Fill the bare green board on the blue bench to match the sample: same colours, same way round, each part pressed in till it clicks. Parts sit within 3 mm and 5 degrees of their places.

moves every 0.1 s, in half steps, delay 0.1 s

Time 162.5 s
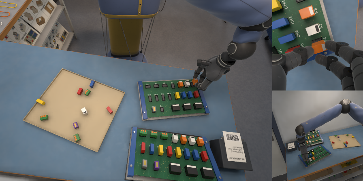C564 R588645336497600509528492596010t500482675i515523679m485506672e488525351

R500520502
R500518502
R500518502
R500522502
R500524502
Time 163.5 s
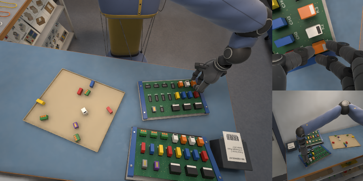C564 R588649335497599510528492596010t500483675i515525679m485506672e489528350

hold
hold
R500494502t500508497i500489497
R500496502t500501500i500499500
R501496506t500499500i500501500m500502500
R501498508t500498499i500503499m500503500
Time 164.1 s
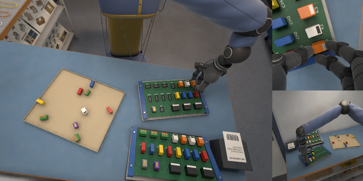C564 R588648336497600509528492596012t500481676i515525679m485506672e488527350

Rt500498499i500504499m500505500
Rt500498499
R500498504i500501500
hold
hold
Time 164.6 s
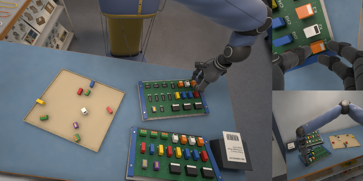C564 R589648336497600509528492596021t500476675i515528678m485511672e489527350

hold
R500492502
R500484502
R500474502t500501499
R498468502t500498500i500501500m500509502
R492462501t500496501m500513504
R481460496500498500500t500495502m500513505
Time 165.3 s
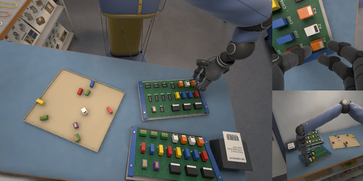C564 R588644336497600509528492596021t500477675i515528678m485512673e488525350

R465460492500494500500i500499500m500509504
R446464488500492500500t500498501i500499500m500505502
R430470481498490500500m500503501e441468496
R417478478498488500500t500499500m500502500e431470495
R409484475498488500500e423478492
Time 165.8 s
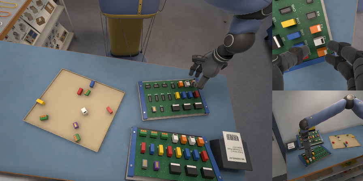C564 R576634333497600508522493597033t500472677i515528678m485526678e476516350

R407490474500488500500m500501500e421486490
R407494474500488500500e421488492
R407498474498488500500
R407498476498488500500
R405498476498488502500
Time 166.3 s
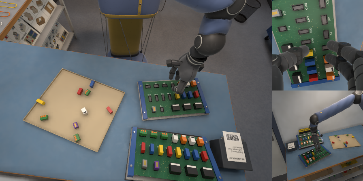C564 R550632325497600506511494599034t500471676i515528678m485527678e452511349

R405498474498488502500e426490504
R407496474498490500500e424490508
R407496474498488500500e422492508
R407498476500488500500e425496510
R407498476500488500500e425498512
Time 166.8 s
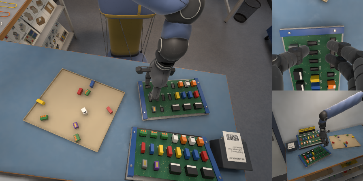C564 R523632318497600504499496600034t500471676i515528678m485527678e429508350

R407496474498488500500e425498514
R407498474498488500500e427498516
R407502476498488500500e429502515
R407506476498490500500e429508515
R405510474498490500500e431512515
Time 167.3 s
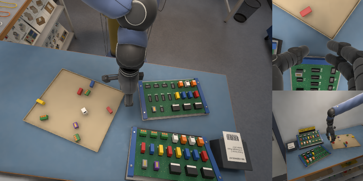C564 R496633310498600503487497599034t500471676i515528678m485527678e407507355

R405518474498488500500e433516515
R407526474498488500500e426538508
R411530475498488500500e422554504
R411530477498488500500
R421526480498490500500
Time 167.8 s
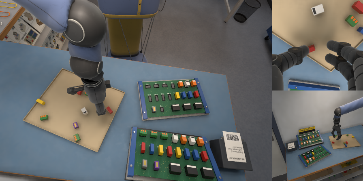C564 R470639303500600501476499597034t500471676i515528678m485527678e386514359

R438522484498492500500
R461518488498494500500
R475512495e480526498
R490504499e488520497
Re496510498
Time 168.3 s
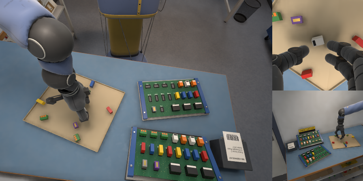C564 R454646298500600500469500595034t500471676i515528678m485527678e375520362

R502496502
hold
hold
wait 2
R504496502
hold
